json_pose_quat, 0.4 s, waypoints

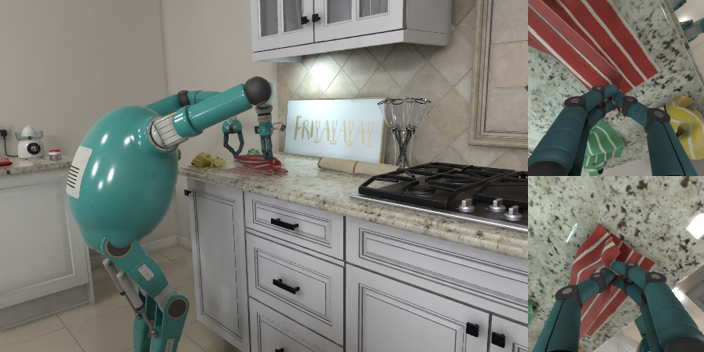R 486 -230 987, 9 0 -100, -72 -69 -7, 0, tips 0 -11 144, 12 2 145, -12 0 146. L 462 -13 991, 9 -2 -100, -78 62 -8, 0, tips 0 5 145, 12 -5 147, -12 -4 147. Base. Camera -571 -1621 1242, 58 79 -19, 80 -60 -3
{"right": {"position": [0.486, -0.230, 0.987], "rotation": [0.019, -0.918, 0.395, -0.043], "gripper": 0.000, "thumb": [0.000, -0.011, 0.144], "index": [0.012, 0.002, 0.145], "middle": [-0.012, 0.000, 0.146]}, "left": {"position": [0.462, -0.013, 0.991], "rotation": [0.035, -0.434, 0.900, -0.028], "gripper": 0.000, "thumb": [0.000, 0.005, 0.145], "index": [0.012, -0.005, 0.147], "middle": [-0.012, -0.004, 0.147]}, "base": [0.000, 0.000, 0.000]}

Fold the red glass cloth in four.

{"right": {"position": [0.464, -0.227, 0.972], "rotation": [0.006, -0.928, 0.370, -0.027], "thumb": [0.000, 0.013, 0.130], "index": [0.012, -0.017, 0.135], "middle": [-0.012, -0.019, 0.134]}, "left": {"position": [0.441, -0.009, 0.974], "rotation": [0.022, -0.421, 0.907, -0.012], "thumb": [0.000, -0.020, 0.128], "index": [0.012, 0.018, 0.134], "middle": [-0.012, 0.017, 0.135]}}
